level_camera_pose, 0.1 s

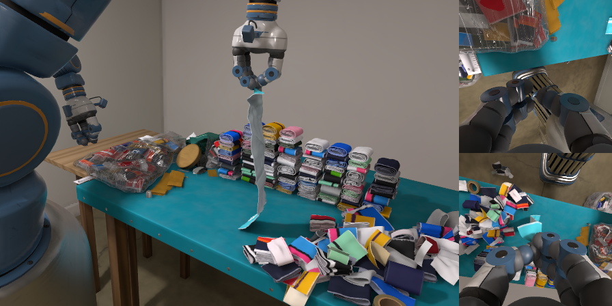R 60 83 682, 0 100 1, -91 0 41, 0, tips 0 -5 110, 16 5 112, -17 8 113. L -391 296 912, 35 91 -23, 75 -42 -50, 3, tips 0 13 114, 15 -12 116, -15 -12 116. Camera 1231, 2 33 94, 100 -5 0
R515521420500600501409500541000t500500500i500500500m500500500 L402574478535591477575458450003t500500500i500500500m500500500

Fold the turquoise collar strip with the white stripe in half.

R515519420500600500409500541000t500505496i499496497m502493495 L402574478535591477575458450007t500503502i500498501m500498501
